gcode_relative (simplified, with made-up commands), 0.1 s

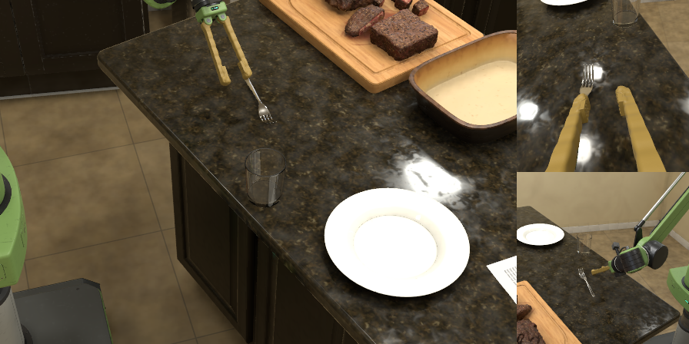R 658 9 75, 15 -75 -64, -97 -22 4, 36. Camera 227 -1423 1223, 23 68 -69, 95 -31 2

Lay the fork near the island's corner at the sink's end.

G91 G1 X11.8 Y10.8 Z-2.8 A-0.4 B-0.7 C-2.6 S35.8
